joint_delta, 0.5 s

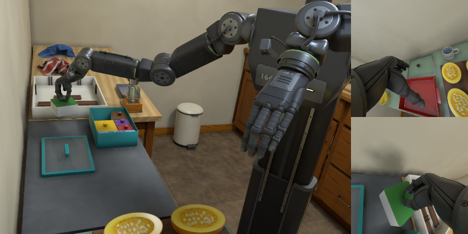R joints 4 48 46 54 14 -60 23, 290 -792 1001, -1 1 -100, 24 -97 -1, 10, tips 13 27 105, 20 50 106, 4 49 106, -8 36 47, -18 35 43. L joints 120 37 -112 113 74 -69 80, 529 99 1275, 0 0 -100, -100 0 0, 81, tips 13 10 103, 18 -89 104, 3 -90 105, -11 -90 102, -24 -88 86. Torso joints 915. Base. Camera 1021 268 1511, -75 -53 -40, -61 78 12

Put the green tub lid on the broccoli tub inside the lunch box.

R358418600687485422572490t501513496i499493498m501493497r500500500l500500500 L501502500502500500500500 B500500500
